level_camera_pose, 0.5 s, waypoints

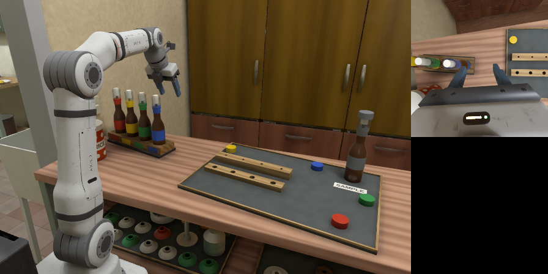R -138 252 1071, 20 89 42, 90 1 -44, 62. Base. Camera 1662, 0 38 93, 100 1 0
R466563518520589542590501456062 B500500500

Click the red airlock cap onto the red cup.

R503576485522588542589500454062
